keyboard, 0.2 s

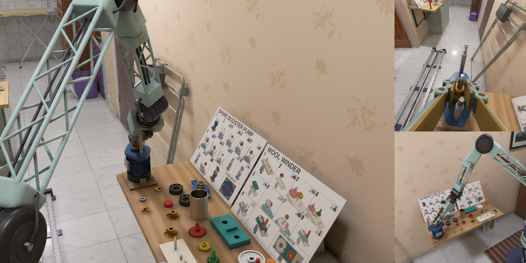R -253 710 1544, -29 68 67, 92 0 40, 23. Base. Camera 913, 0 40 92, 100 0 0

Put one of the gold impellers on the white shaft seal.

> q1 z23
